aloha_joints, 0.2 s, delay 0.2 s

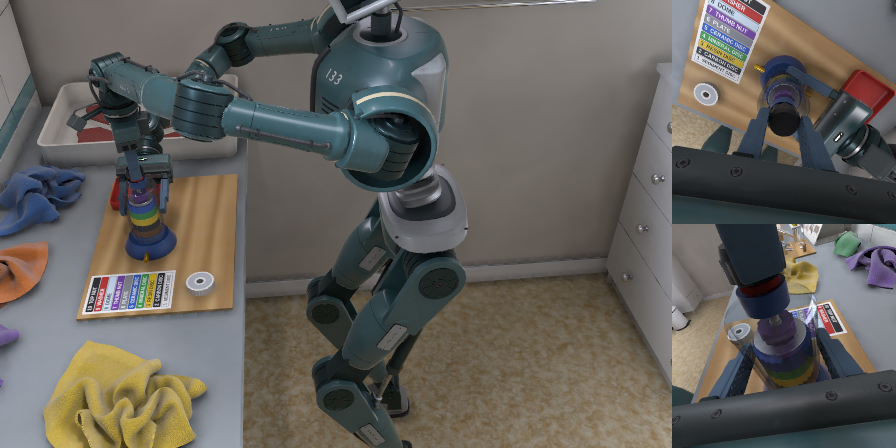R joints 75 30 -99 76 -19 39 -94, 520 27 110, 0 94 -35, 100 0 0, 70. L joints 112 9 -113 72 117 -80 72, 521 26 207, 0 0 -100, 27 -96 0, 34. Torso joints 397. Base. Camera 212 1245 1003, -6 -78 -62, -100 9 -2
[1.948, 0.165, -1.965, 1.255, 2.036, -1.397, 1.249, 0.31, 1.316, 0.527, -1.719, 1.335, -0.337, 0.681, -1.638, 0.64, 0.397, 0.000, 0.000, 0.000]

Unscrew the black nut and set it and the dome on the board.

[2.018, 0.127, -2.089, 1.250, 2.150, -1.330, 2.112, 0.00, 1.314, 0.526, -1.719, 1.333, -0.337, 0.682, -1.640, 0.57, 0.398, 0.000, 0.000, 0.000]
